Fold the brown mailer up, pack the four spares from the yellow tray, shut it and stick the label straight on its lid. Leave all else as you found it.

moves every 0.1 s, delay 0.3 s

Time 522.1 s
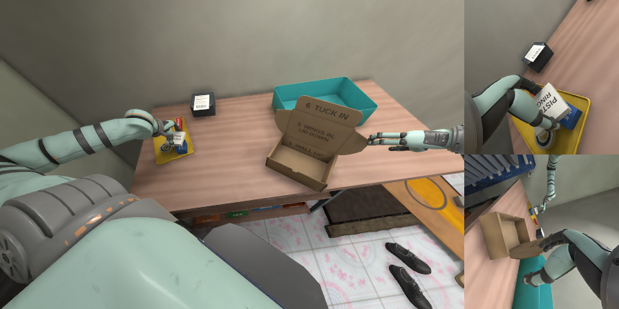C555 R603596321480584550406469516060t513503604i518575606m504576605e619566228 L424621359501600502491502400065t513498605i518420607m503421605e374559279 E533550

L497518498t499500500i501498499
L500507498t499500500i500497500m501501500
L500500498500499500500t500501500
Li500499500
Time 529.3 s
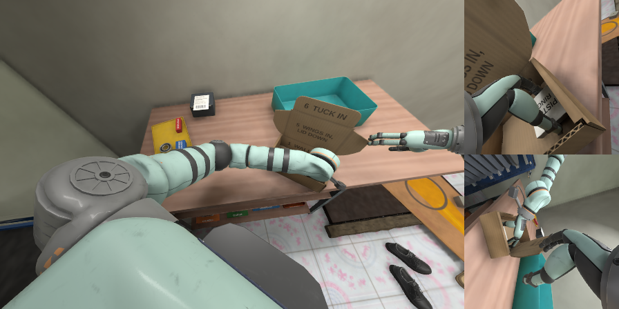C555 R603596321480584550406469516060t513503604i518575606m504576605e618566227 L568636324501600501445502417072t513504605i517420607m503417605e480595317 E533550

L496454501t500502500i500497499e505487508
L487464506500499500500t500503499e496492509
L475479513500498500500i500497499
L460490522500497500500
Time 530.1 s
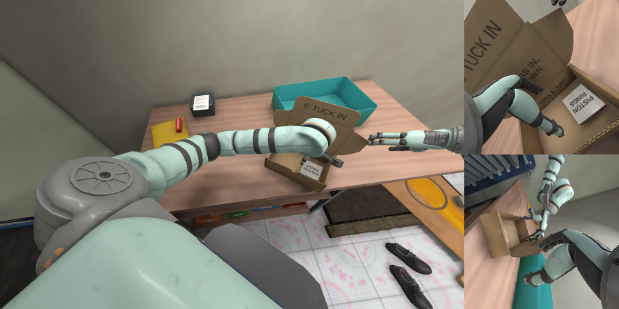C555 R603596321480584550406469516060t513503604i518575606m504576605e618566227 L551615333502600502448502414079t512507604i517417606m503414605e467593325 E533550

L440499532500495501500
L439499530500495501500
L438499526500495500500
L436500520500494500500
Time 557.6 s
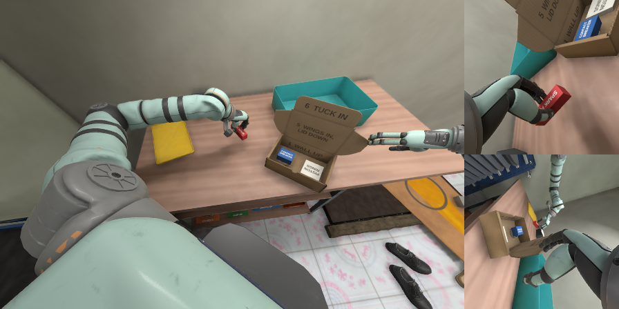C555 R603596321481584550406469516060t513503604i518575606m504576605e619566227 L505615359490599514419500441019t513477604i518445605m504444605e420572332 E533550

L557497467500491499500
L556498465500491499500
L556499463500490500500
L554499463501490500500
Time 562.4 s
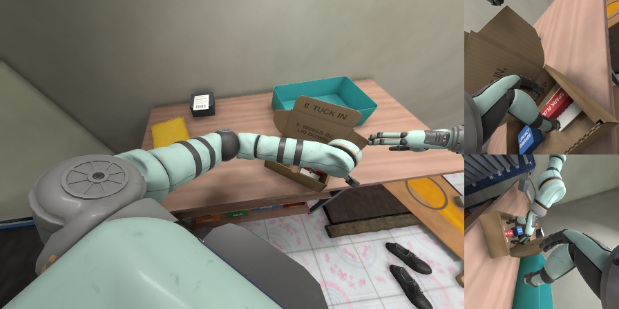C555 R603596321480584550406469516060t513503604i518575606m504576605e618566227 L565622325486599510444500417060t513497605i518425605m504424605e486586321 E533550

L449490530506535494500e412480531
L445490531507538494500e406471521
L445490532508540493500e407464508
L455490528507536493500e428460500
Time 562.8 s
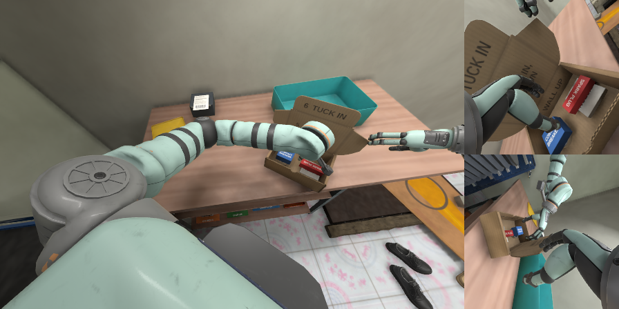C555 R603596321480584550406469516060t513503604i518575606m504576605e618566227 L549613336501598521415512448060t513497605i518425605m504424605e457580334 E533550

L470489523505528494500e457458500
L480490520504524495500e477456502
L484490520504522496500e489460502
L490488522505520496500e495484500
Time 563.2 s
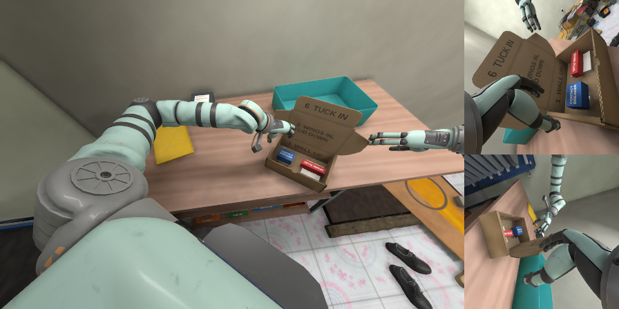C555 R603596321481584550406469516060t513503604i518575606m504576605e619566227 L531609348523594525403524500060t513497605i518425605m504424605e426563336 E533550

L496487520505519496500e500514498
L498487517504520496500
L498486519504524495500
L498483524505531494500
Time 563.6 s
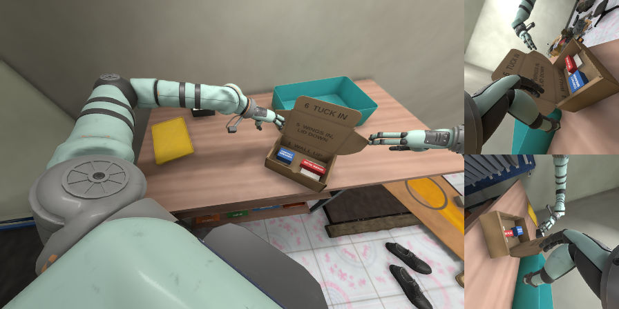C555 R603596321480584550406469516060t513503604i518575606m504576605e618566227 L527605356534591523408527528060t513497605i518425605m504424605e422556336 E533550

L499481525506532493500
L500484519505525494500e538511507
L500490511504516497500e529507504
L500495503e516502503
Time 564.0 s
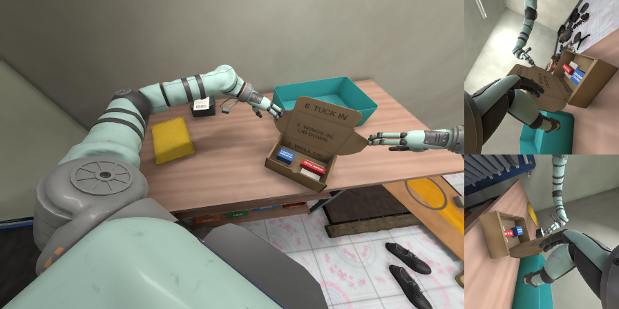C555 R603596321481584550406469516060t513503604i518575606m504576605e619566227 L527598367551585510434532568060t513497605i518425605m504424605e432565338 E533550

L500497499
hold
hold
hold
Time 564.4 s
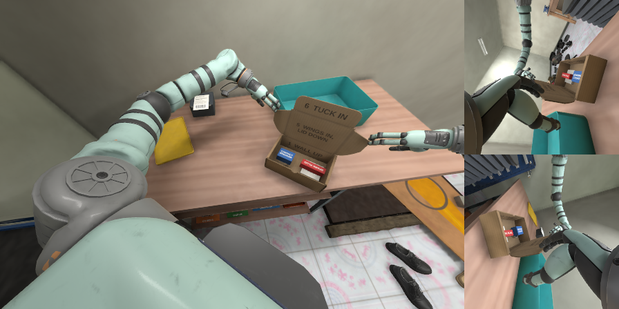C555 R603596321481584550406469516060t513503604i518575606m504576605e618566227 L527595370555584505446531578060t513497605i518425605m504424605e439567339 E533550

hold
L499499499
hold
hold
hold
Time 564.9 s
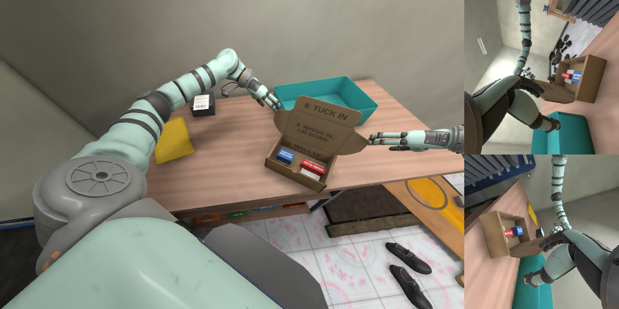C555 R603596321480584550406469516060t513503604i518575606m504576605e618566227 L526596370554584505445531578060t513497605i518425605m504424605e439567339 E533550

R493502500504498501500t500506500i500496500m500495500 L503502495500505496500t500495500i500505500m500505500e510510499
R486506501508496502500e492523502 L508506491500509492500e518519497
R482507507508495502500i500496500m500495500e486528510 L515508489501509493500t500495500i500505500m500505500e523521495
R480507512506494501500t499505500i500496500m500495500e485520518 L520507486502507496500t500495500i500505500m500505500e526520494
R478506513503497500500t499505500i500496500m500495500 L521505485502503497500t500496500i500505500m500505500e520518494
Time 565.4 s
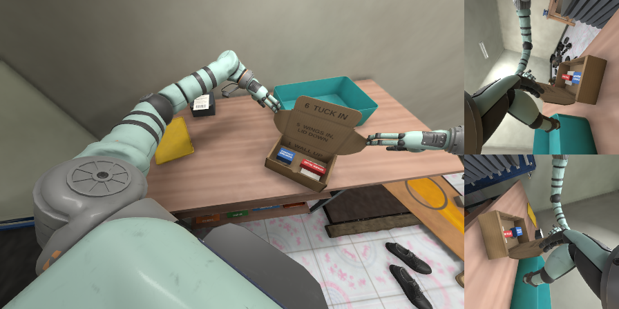C555 R599598322477580555406466509052t513507604i518572606m504571605e617571227 L529597368561580500455534582052t513493605i518429605m504428605e442571338 E533550

R479503511502503499500i500496500m500495500 L519503485501497498500t500496500i500505500m500505500e507515494
R483501504501516499500t500504500i500496500m500495500 L510501485501484499500t500496500i500505500m500505500e483517491
R488500496500527499500t500504500i500495500m500495500 L501500486501473500500t500496500i500505500m500505500
R490499492500529497500t501499500i500495500m500495500 L497499488503471502500t500501500i500505500m500505500
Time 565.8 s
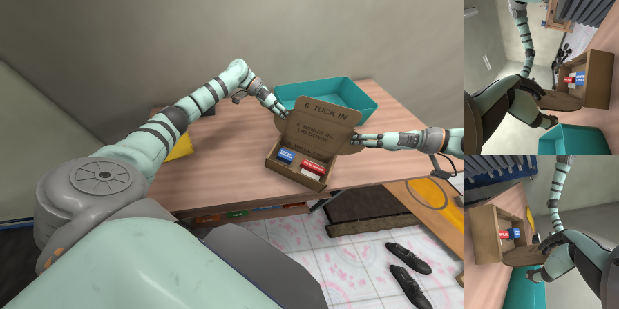C555 R590600327476577558406466506043t512512604i518568606m504566605e612577231 L537600362563577500458534584043t513489605i518434605m504433605e448579335 E533550

R490500494499526495500i500494500m500495500 L498500489504474503500i500505500m500505500
R491501496497522494500t501499500i500494500m500495500 L500501490504477504500i500505500m500505500
R491502496497520494500i500494500m499495500e504490499 L501502491504479505500i500505500m499505500
R491502497497518495500i500494500m499495500 L501502491504481506500i500505500m499505500
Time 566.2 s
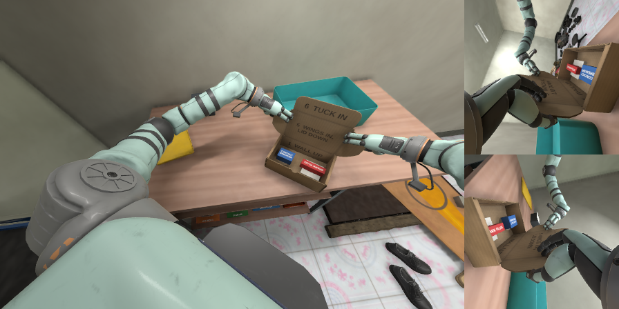C555 R587601326508579561416472547038t512510604i518561606m504561605e618576220 L538601358553579531424528558038t512491604i518441605m504439605e433583332 E533550

R491500498496516495500i500494500m500501500 L502501490503484506500i500505500m499500500
R491500499495513495500i500494500m500502500 L503500490503487506500i500505500
R491500500495510495500t501502500i500494500 L504500491503490506500i500505500
R491500500495504494500i500493500 L504500491503496506500i500505500
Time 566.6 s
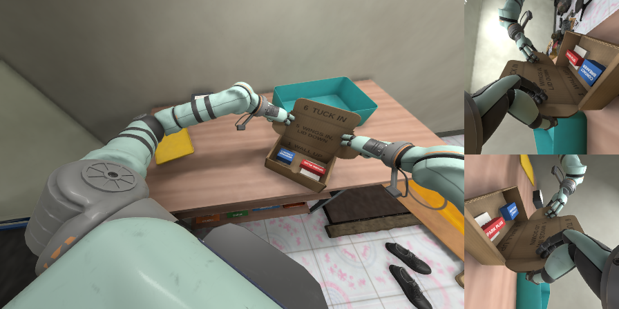C555 R583603325529581552429482568035t512508604i518554606m503558605e618575220 L538603354535581547409518537035t511492604i518447605m503442605e430580332 E533550

R490500500495498494500i500493500 L504500490502502507500i500505500
R491500500495493495500i500493499 L503500492502507507500i500506500
R493500500495491495500t501507500i500496498m500498499 L503500493503509506500i500506500
R495499500496492496500t501515499i499493497m500495499 L503499495502508505500t501493500i499503499m501502500
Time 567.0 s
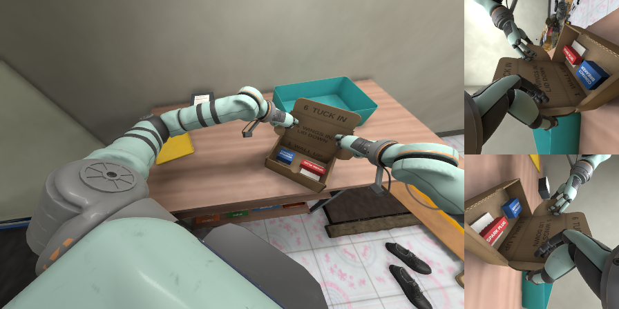C555 R580603325536581545431491572033t512508604i518547606m503560606e616576225 L539603351527581552406509534033t512492604i518452606m503441605e435580333 E533550

R496499501497495497500t502523497i499491495m500493498 L502499497501506504500t501485499i499506497m501505499
R498499501499497499500t502522496i499491495m500494498 Lt502477497i499510494m500507498
R499499500500499500500t502520495i500492497m500492498 L500499499t502478496i499508494m500506498
Rt501514496i500492498m500493499 Lt502479494i499506495m500508498
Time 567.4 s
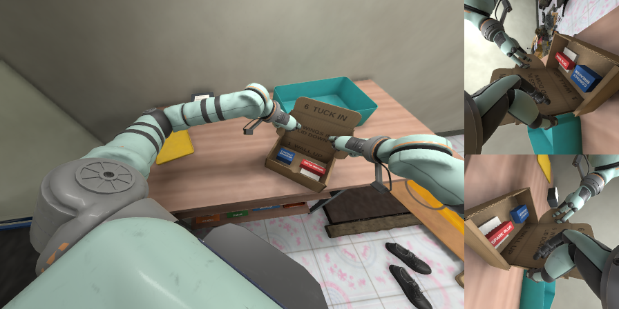C555 R578604325536582545423500564017t513518604i517539603m503555604e616572229 L540604349526582551411501545024t512488604i517459605m504443605e437577335 E533550

Ri499490497m500494499 Lt501485495i499508497m500507498
Rt501515496i497489495m500495500 Lt501487496i500510496m500506499
Rt501517495i498489494m500496500 Li500513494m500504499
Rt502519494m500495500 Lt501485495m500504500
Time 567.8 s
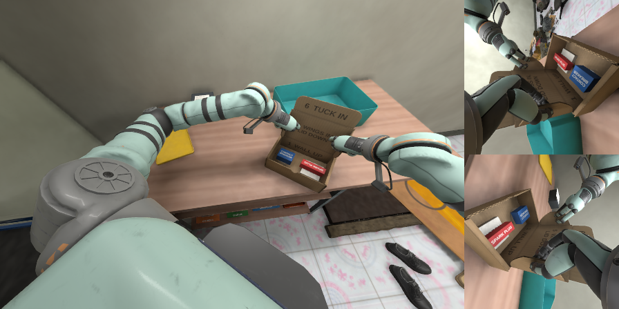C555 R577604325536582545422500563004t513525603i517535603m503547603e616572229 L540604349526582551411500545004t513474603i516463602m504452603e438577335 E533550

Rt502520493 Lt501483495m500504500
Lt502482494
Ri498490494 Lt502481494m500503500
hold
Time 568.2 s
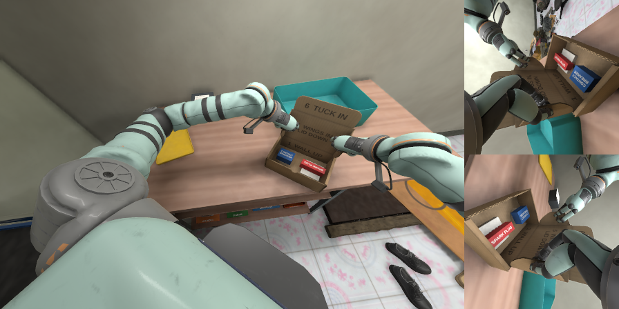C555 R578604325536582545422500563001t513525604i517534602m503542603e616572229 L540604349526582551411500545001t513475603i517466602m504457602e438577335 E533550

hold
R496501498502500499500 L501501495502500499500
R493503497504500497500 L501503491505500497500
R492506493508500495500 L498506489508500495500
R492510489512500493500 L494510487511500492500
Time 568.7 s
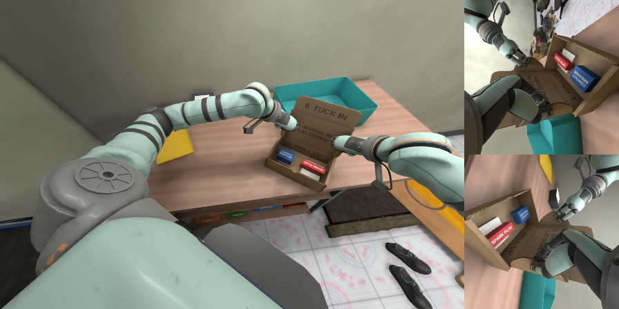C555 R577604325537581546422499563000t513525604i517535603m503541602e616573229 L541604349527581552411500545000t513475604i517465603m504460602e438578335 E533550

R490515485516500491500 L491515485515501489500
R490519484519499489500t503519494i498488493 L490520484518501487500
R491522485520499488500 L491523485519500487500
R493523488520500488500 L492523488519500487500
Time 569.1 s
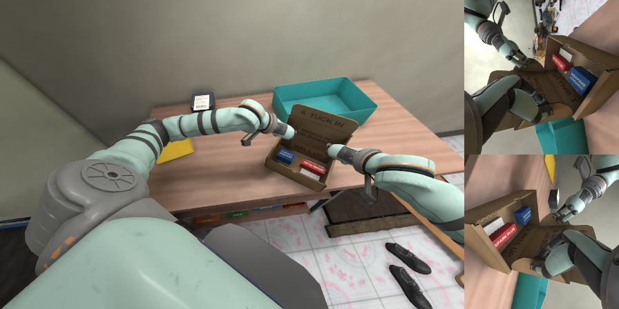C555 R574608321544568558422497563000t513525604i517535603m503541602e614583222 L539608344536568564411503546000t513475604i517465603m504460602e431588328 E533550

R494521491517500490500 L494521491516501489500
R496517494513500492500 L496517494512501492500
R498509497507500495500 L498509497507500495500t501483494i498513493
R499503499 L500503498
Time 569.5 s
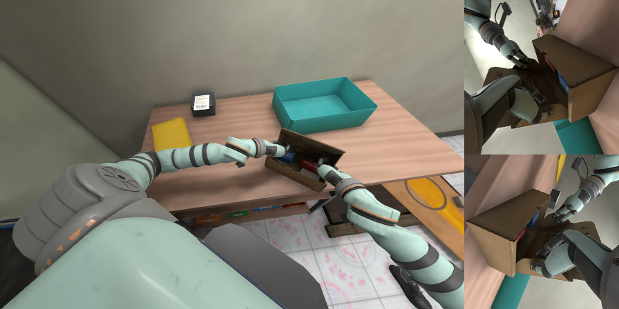C555 R571616317553541574421492561000t513526604i517535603m503541602e604601208 L536616340546541579412507548000t513475604i517465603m504460602e423604311 E533550

hold
hold
R501499499t503514496i498490495
R502499498t501505499i499496498
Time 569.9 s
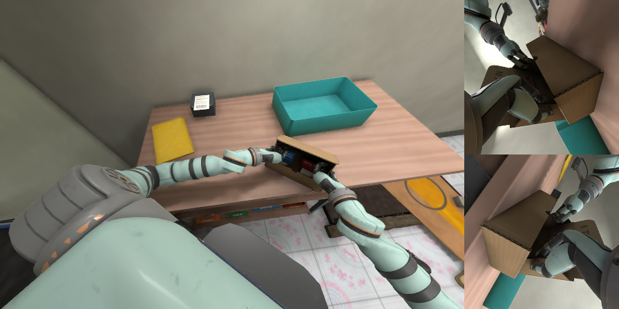C555 R571619316555534577421492560000t513526604i517535603m503541602e600605205 L535619339548534581413508548000t513475604i517465603m504460602e422608306 E533550

R503500498t500499500i499500500m500501500
R503500497t500499500i500501501m500502500
R504499497t500499499i501503501m500503500
R504499497t500498499i501503501m500503500
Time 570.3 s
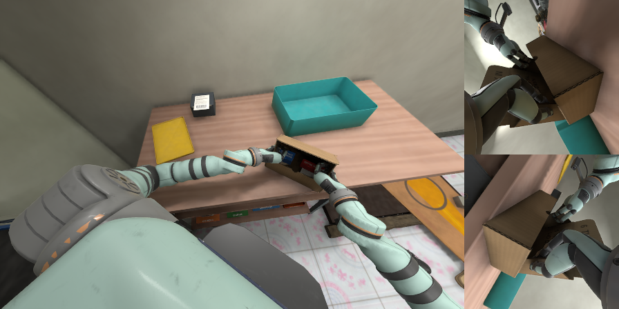C555 R571619315555534577421492560002t513524604i516535603m503541602e600605204 L535619339548534581413508548000t513475604i517465603m504460602e422608305 E533550

R504499497t501495500i501509501m500507501
R502498495t501490500i501525501m500514502
R495497486t500487500i500530499m500517502
R487496477t500484501i500526501m500521502
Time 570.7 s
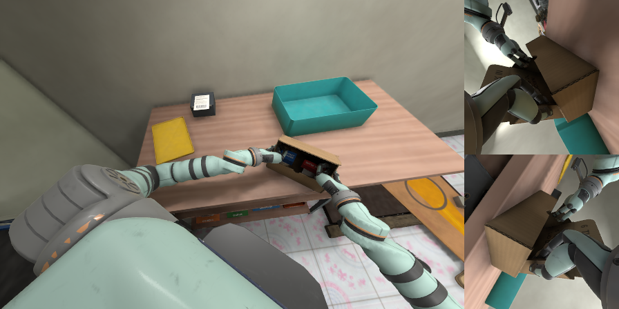C555 R573619314555534577421492560008t513521604i517538604m503545603e601604202 L535619339548534581413508548000t512475604i517465603m504460602e422608305 E533550

R484495471500500501500t499483501i500521501m500520501 Lt503483495
R487493470498501502500t500483500i500517501m500520500
R504488475491503507500t500486499i500517500m500519500
R521481482484506514500t500491498i500513499m500515500
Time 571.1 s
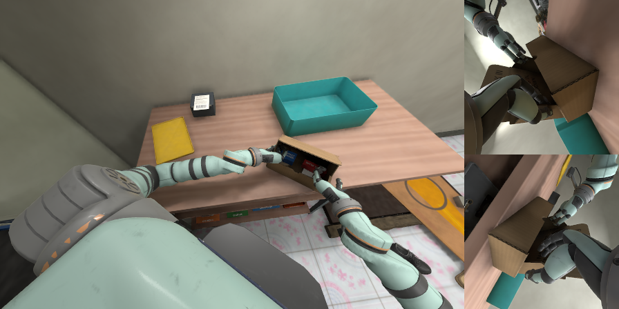C555 R568618306554535576421492560053t513504605i518570605m503568605e599606195 L535619339548534581413508548000t512475604i517465603m504460602e422608305 E533550

R528471489478510520500e538458516
R527461495474513524500i500503499e539450530
R520451505474516525500e533447545
R510445514476518525500m500501500e524446556
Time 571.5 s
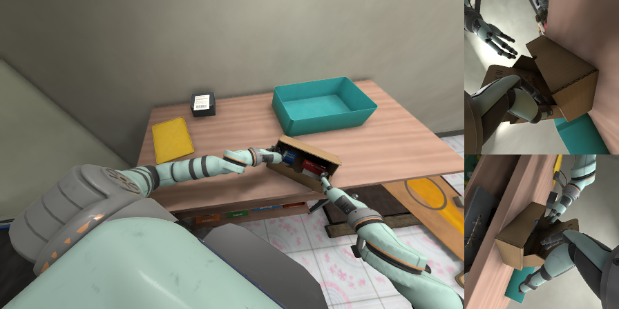C555 R575611297551560561428491569081t513490603i518588605m503588605e610594195 L535619339548534581413508548000t512474604i517465603m504460602e422608306 E533550

R498451522480518523500 Lt504483494i498514492
R488464528485517520500 Lt505481494m500502500
R475480536492517518500
R464492542497518515500
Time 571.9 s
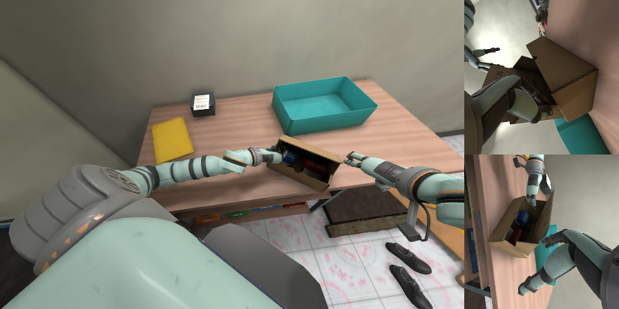C555 R579591301533592522451496587081t513489603i518589604m503589605e620572217 L535618339548534581413508548000t512474604i517465603m504460602e422608305 E533550

R459498545499518514500
R458501546499517513500e466505550
R462502540500514511500e466506541
R467504530501512509500e471506530
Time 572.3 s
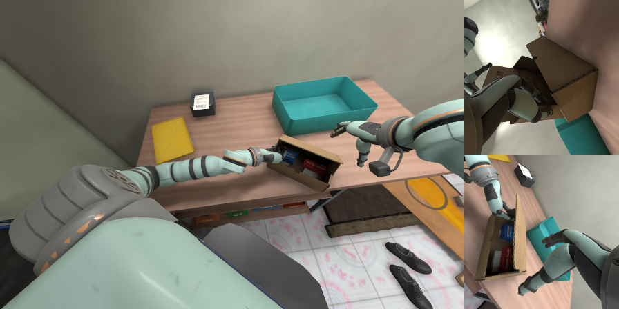C555 R564586318513599507478496597081t513489603i518589604m503590605e612567241 L535618338548534581413508548000t512474604i517465603m503461603e422608305 E533550

R474507516501508506500 Li498515491
R481510504
R490507499
hold
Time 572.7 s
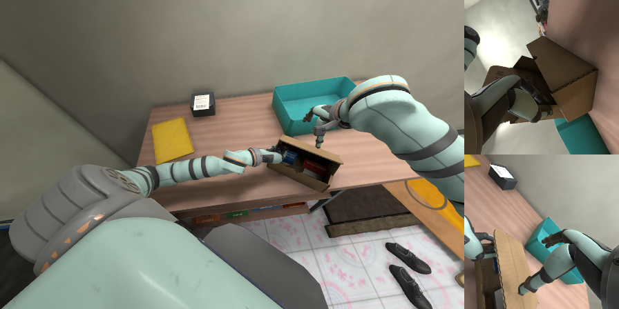C555 R550589332501600504496496600081t513489603i518589604m503590605e600569255 L535618338548534581413508548000t512474604i517464603m503461603e422608305 E533550

hold
hold
R504498499t501500500 L499499500t502490498i499508496
R508497499501500501500 L498499501t500501500i500501500m500501500
L498499501i500499500m500499500
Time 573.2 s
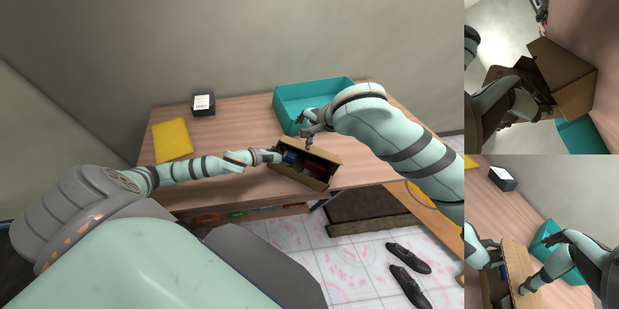C555 R547591332500600505496495600081t512489603i518589604m503590605e598571256 L535619338548534581413508548000t512474604i517464603m503461603e422608305 E533550

L498499501t500502500m500498500
R500498499 L497499501t500502500i500499501m500497500
L497499501t500503500i500498501m500497500
L498498501t500507500i500486501m500487501
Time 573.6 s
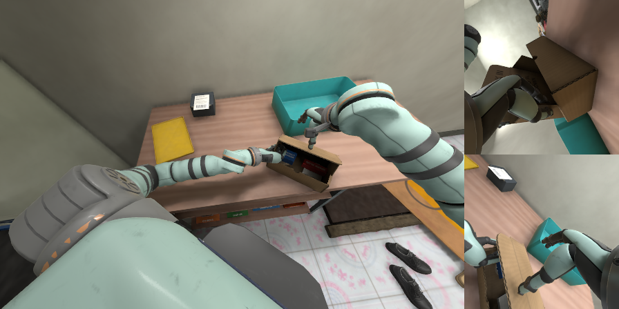C555 R549591332499600506496494600081t513489603i518589604m503590605e599571255 L534619339548534581413508548001t512475604i517462604m503460603e421607305 E533550

L497498499t501507500i501478499m500483501
L492497489t501504500i500478498m500487501
L486496478t501500500i500490500m500494501
L482495473500500501500t500497500i500499501
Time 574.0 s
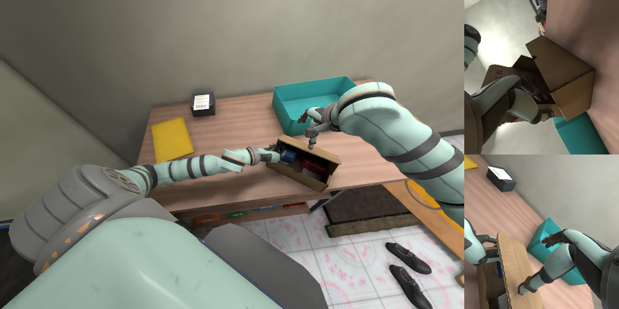C555 R549590332499600506496494600081t513489603i518589604m503590605e599571255 L533619339548534581413508548019t512481604i518451605m503448604e420607305 E533550

L480495476498500502500
L477492494493500505500
R499501498 L476490513487499508500i500501500
R495510492 L482489526483499511500e490454543
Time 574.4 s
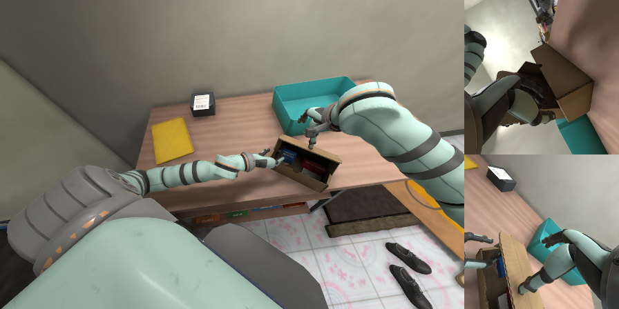C555 R549590332499600506496494600081t513490603i518589604m503590605e599571255 L526617330547536580413508548026t513480604i518441605m503442605e413607299 E533550

R491522485 L491490533482500513500
R488534480 L509492539481501513500
R487544478 L526494544479502514500
R490548481500500500500 L534494548478503515500e554459547
